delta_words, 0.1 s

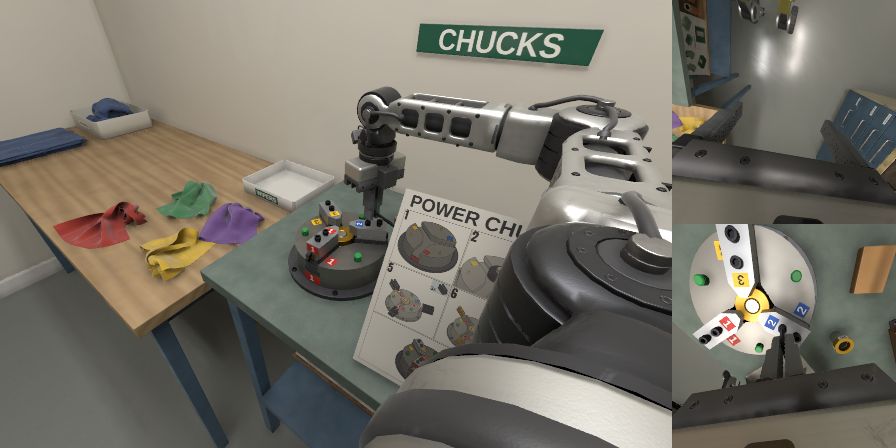R 74 352 533, 0 100 0, 83 0 56, 5. L -366 51 -45, 0 100 0, -61 0 -80, 110. Base. Head -53 36. Camera 1358, 0 58 81, 100 0 0

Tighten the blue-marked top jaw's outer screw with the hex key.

R up 9 close 5 L right 0 B500500500 E500500
